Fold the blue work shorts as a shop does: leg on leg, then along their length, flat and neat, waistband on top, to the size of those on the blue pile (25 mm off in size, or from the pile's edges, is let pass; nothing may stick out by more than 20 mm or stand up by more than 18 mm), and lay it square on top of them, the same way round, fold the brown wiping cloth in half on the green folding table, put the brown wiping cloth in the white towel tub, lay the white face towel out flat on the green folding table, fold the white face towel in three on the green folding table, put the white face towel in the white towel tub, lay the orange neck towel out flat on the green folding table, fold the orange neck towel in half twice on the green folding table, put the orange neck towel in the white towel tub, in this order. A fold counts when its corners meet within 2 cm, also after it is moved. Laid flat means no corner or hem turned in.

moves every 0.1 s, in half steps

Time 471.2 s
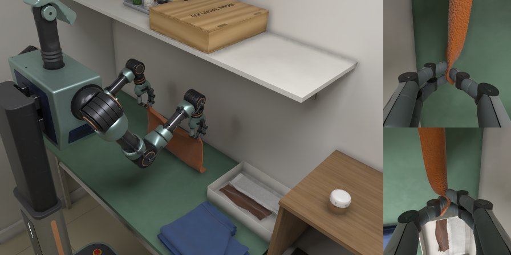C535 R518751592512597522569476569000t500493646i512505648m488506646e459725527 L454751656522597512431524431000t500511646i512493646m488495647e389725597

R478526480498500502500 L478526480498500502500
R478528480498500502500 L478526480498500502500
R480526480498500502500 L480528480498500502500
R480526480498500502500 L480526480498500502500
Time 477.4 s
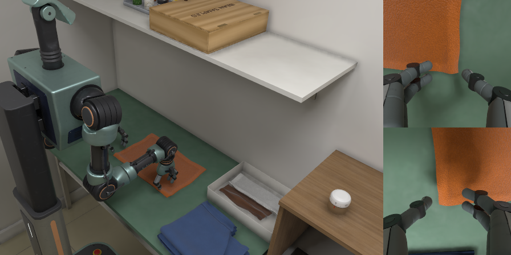C535 R482793556497599512571494570047t500467646i512531647m488531647e426737494 L418793620512599497429507430047t500532645i512469647m488468647e356736565

L498498498
R498498500
hold
R498502498 L498502498
R498508498 L498508496
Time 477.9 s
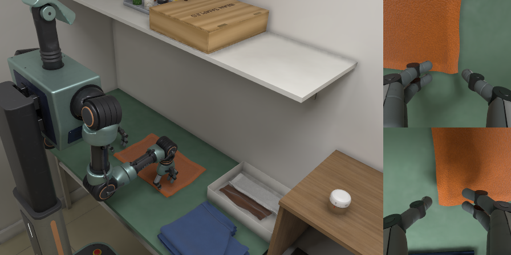C535 R482793556497599512571494570047t500467646i512531647m488531647e426737494 L418793620512599497429506430047t500532645i512469647m488468647e356736564

R498514496 L498514496502500502500
R498518494498500498500 L498518496
R500522494 L498522494
R500524496 L496524494
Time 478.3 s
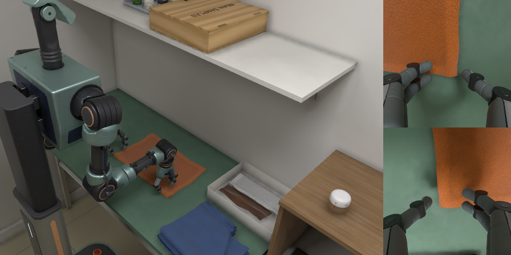C535 R482796555498599511571494570047t500467646i512531647m488531647e426737494 L418796619511599498429506430047t500532645i512469647m488468647e356736563

R498524496498500498500 L498524494502500502500
R498520496 L498520494
R498514496 L498514496
R500508498 L498508496
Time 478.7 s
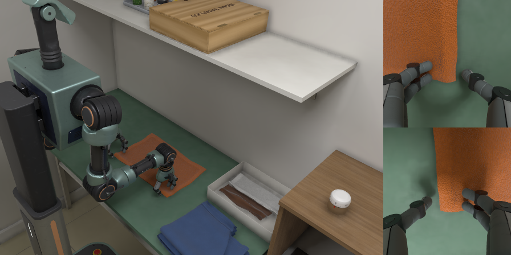C535 R482802555499599510571494570047t500467646i512531647m488531647e426737493 L417802618510599498429506430047t500532645i512469647m488468647e356736563

R500504498 L498504498
R500502498 L498502498
R498504500 L500504498
R498504500 L500504498
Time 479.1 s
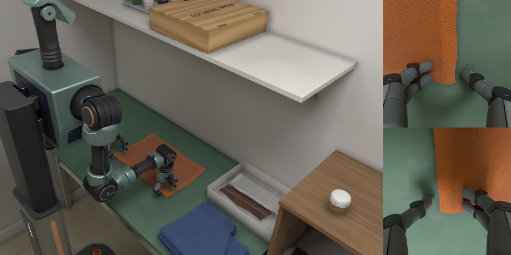C535 R482803555499599510571494570047t500467646i512531647m488531647e426737493 L417803618510599498429506430047t500532645i512469647m488468647e356736563

R498504500 L500504500
R498504498 L498504500
R498504498 L498504500
hold
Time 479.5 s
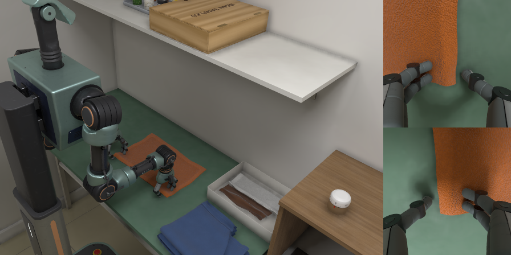C535 R482804555499599510571494570047t500468645i512531647m488532647e426737493 L417804618510599498429506430046t500532645i512469647m488469647e356736563

L498502498
Rm500499500 Lm500501500
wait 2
R502500500t500505500i500495500m500495500 L500502502t500495500i500505500m500505500
R504500502 L502502504
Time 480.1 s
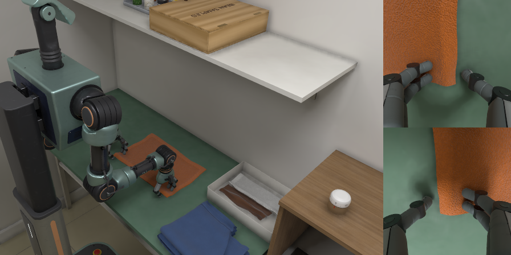C535 R482804555499599510571494570046t500468645i512530647m488531647e427737493 L418804618510599498429506430046t500532645i512470647m488469647e356736563

R504500504i500495500m500495500 L504502504t500495500i500505500m500505500
R504500504t500505500i500494500m500495500 L504502504t500495500i500505500m500505500
R504500504t500505500i500495500m500495500 L504502504t500495500i500505500m500505500
R504500504t500505500i500494500m500495500 L504502506t500495500i500505500m500505500
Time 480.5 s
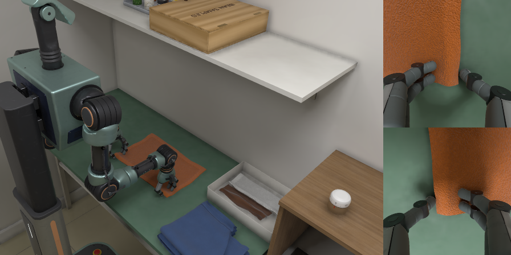C535 R483804556499599510571494570034t500474645i512524647m488525647e428737494 L418804619510599498429506430037t500528646i512476647m488474647e357736564

R504500504t500505500i500494500m500495500 L504502506t500494500i500505500m500505500
R504500504t500505500i500494500m500495500 L504502504t500494500i500505500m500505500
R504500504t500505500i500494500m500495500 L504502504t500494500i500505500m500505500
R504500504t500505500i500494499m500496500 L504502506t500494499i500505500m500505500
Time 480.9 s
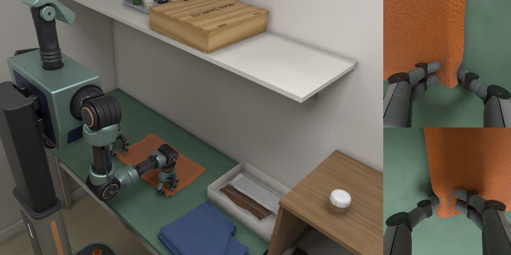C535 R484804557499599510571494570022t500480645i512518647m488520646e429737495 L420804620510599498429506430026t500524646i512482647m488480647e358736565

R502500504t500505500i500494499m500496500 L504502506t500494499i500505500m500505500
R502500504t500505500i500494500m500496501 L504502504t500494499i500505500m500505500
R504500504t500505500i500495500m500496501 L504500504500500502500t500495500i500505500m500504500
R504500504498500500500t500505500i500495500m500496501 L502500504t500496500i500505500m500504500
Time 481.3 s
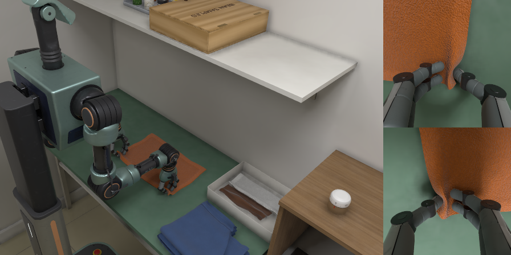C535 R485804558499599510571494570010t500486646i512512647m488514646e430737496 L421804622510600498429506430013t500517645i512488646m488486646e359736567

R502500504t500505500i500494500m500496500 L502500504t500496500i500505500m500503501
R502500504t500505500i500495500m500496500 L502500504t500495500i500505500m500503501
Rt500506500i500494500m500496501 Li500505500m500503501
Rt500506499i500494499 Lt500495500i500505500m500504501
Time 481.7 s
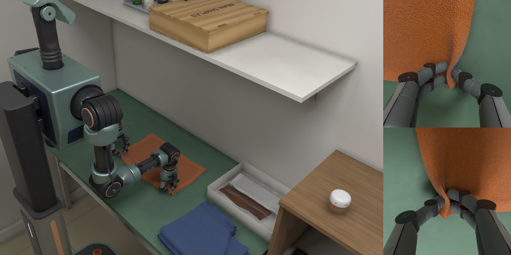C535 R486804559499600509571494570003t500489647i512508648m488509646e431737497 L422804622509600498429505430006t500514646i512493647m488490646e360736568

Rt500502499i500493499m500495500 Lt500494500i500506500
Ri500492499m500494500 Lt500498499i500507499m500505500
R498502498500500502500i500497498m500493499 Lm500506500
Rt500507497i500495497m500496498 L498504498i500503498m500504499
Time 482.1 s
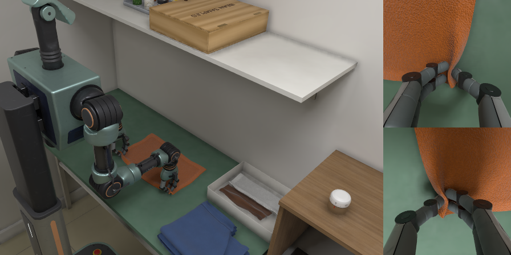C535 R486804559499600509571494570002t500487647i512505648m488507648e431737497 L422804623510600499429506430005t500516647i512495648m488492648e360736568

Rt500515494i500490495m500491496 Lt500488496i500507496m500506497
Rt500521490i500485493m500487493 Lt500481492i500512494m500510494
Rt500522489i500483492m500485493 Lt500476489i500516492m500514493
hold
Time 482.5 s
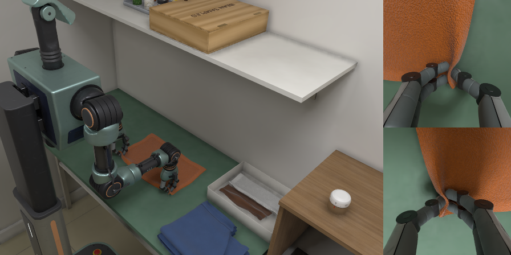C535 R486804559498600509571495571000t500490646i512505647m488506647e431737497 L422804622509600498429506430001t500513646i512495647m488495646e360736568

hold
R500496500 L500496500
R502492502 L500492502
R504484506 L504484504
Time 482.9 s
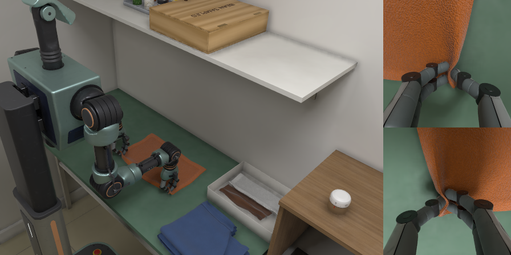C535 R486803559498600509571495571000t500490646i512505647m488506646e431737498 L422803623509600498429505430000t500513646i512495647m488495646e360737568

R506476508 L506478506
R510474510 L510474510
R512474512 L512474512
R514474514 L514474514
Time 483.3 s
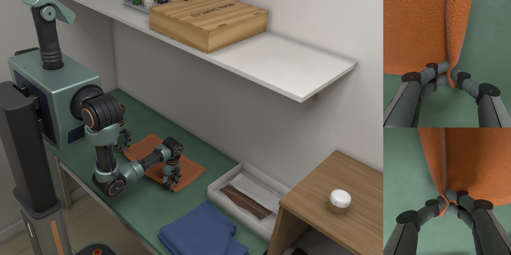C535 R488798561498600509571495570000t500490646i512505647m488506646e433737500 L424798625509600498429505430000t500512646i512495647m488495646e362736570

R514476514 L514476516
R516476516 L514476518
R516476516 L514476518
R516476518 L516476518
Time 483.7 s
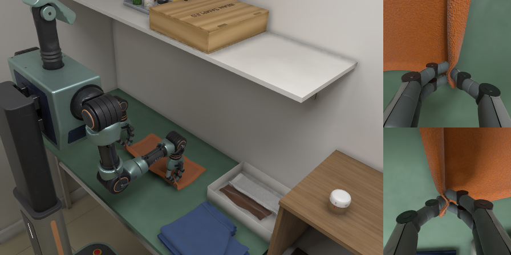C535 R492793565498600509571495570000t500490646i512505647m488506646e437736503 L428793629509600498429505430000t500512646i512495647m488495646e365736573

R516478518 L516476518
R516476516 L514476518
R514474514 L512474516
R514472516 L514472516
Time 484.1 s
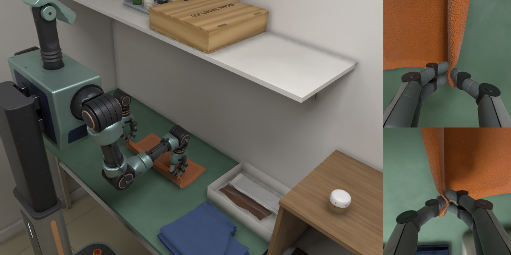C535 R496788569498600509571495570000t500490646i512505647m488506646e440736507 L431788633509600498429505430000t500512646i512495647m488495646e369735578

R514470516502500498500 L514470516502500498500
R514468516 L514468518
R514470516 L512470516
R514474516 L512474516
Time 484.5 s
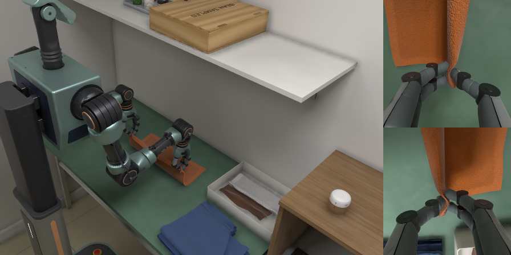C535 R499781573499599510571494570000t500490646i512505647m488506646e444734511 L435781637510599499429506430000t500512646i512495647m488495646e372734582

R514478516 L512478516
R514484516502500498500 L514484518
R514490516 L514492518502500498500
R514502516502500498500 L514502518
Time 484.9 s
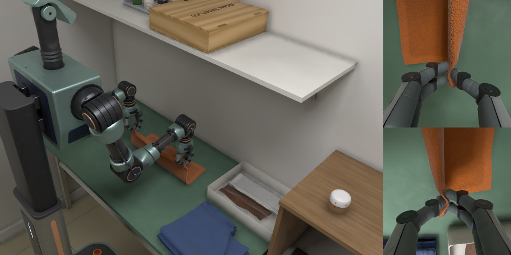C535 R503779577500599511571492570000t500490646i512505647m488506646e447733514 L438779641511599500429507430000t500512646i512495647m488495646e375733586

R516512518502500498500 L512512518502500496500
R516520518502500498500 L512518520
R514522518502500496500 L512522518504500498500
R514522516504500496500 L514524518504500498500
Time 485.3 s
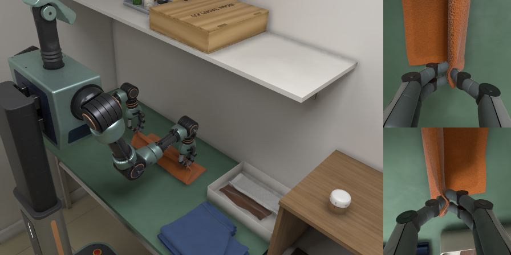C535 R506784582502599512570490570000t500490646i512505647m488506646e450732517 L441784646512599501429510430000t500512646i512495647m488495646e376732589

R514522516 L514522516504500496500
R514522516502500498500 L512520516
R514520516502500496500 L512520516502500498500
R512518514504500496500 L512520514502500496500
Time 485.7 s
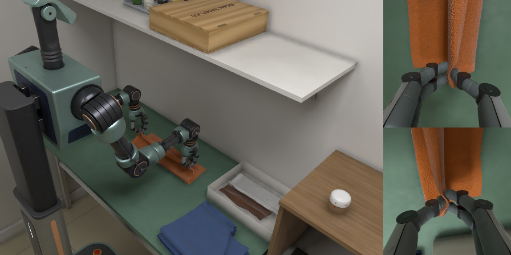C535 R510789585503599514570488570000t500490646i512505647m488506646e452731519 L444789650514599503429512430000t500512646i512495647m488495646e378731592

R510516512 L510518512
R508512506502500498500 L506512508502500498500
R504508504 L504506506
L500502502502500500500
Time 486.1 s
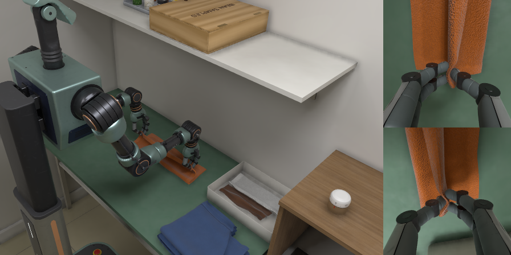C535 R511792587504599515570486570000t500490646i512505647m488506646e454730520 L446791652515599504430514430000t500512646i512495647m488495646e379730594

R500498500
hold
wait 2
L500496500
R500496500 L502494500
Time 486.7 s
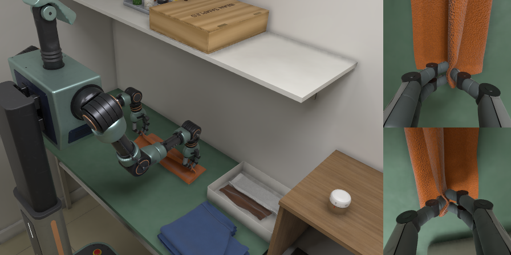C535 R511791587504599515570486570000t500490646i512505647m488506646e454730520 L446791652515599504430514430000t500512646i512495647m488495646e379730594

R500494500 L504492502
R502492500 L504490506502500498500
R502492502502500498500 L506486508
R502490502 L506484508
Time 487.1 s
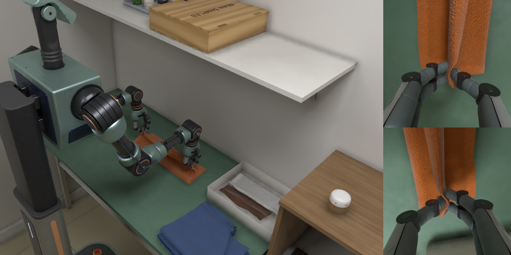C535 R512790588505599516570485570000t500490646i512505647m488506646e454730520 L448789653516599505430515430000t500512646i512495647m488495646e380730595

R502490502 L506484508
R502490502 L504486506
R502492500 L504486506
R502492500 L504488506
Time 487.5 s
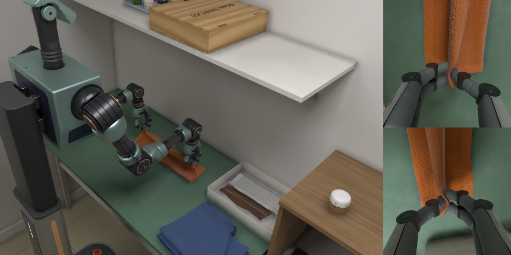C535 R513789589505599516570485570000t500490646i512505647m488506646e455729521 L449787655516599505430515430000t500512646i512495647m488495646e381729597

R500494500 L504490504502500498500
R500496500 L502492502
R498496498502500498500
L500496500
